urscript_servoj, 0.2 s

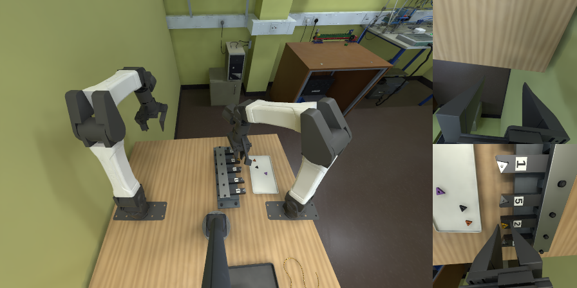R joints 38 12 106 60 87 23, 270 -103 54, -1 6 -100, -25 97 6, 22. L joints 2 22 81 75 91 2, 398 293 111, 5 2 -100, -1 100 2, 75. Camera -86 0 637, 60 0 -80, 0 -100 0
servoj([0.6588, 0.2179, 1.8542, 1.0435, 1.5164, 0.4084]) # right
rq_move(182) # right
servoj([0.0292, 0.3762, 1.4086, 1.3051, 1.5957, 0.0345]) # left
rq_move(0) # left

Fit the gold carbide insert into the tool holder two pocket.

rq_move(162) # right
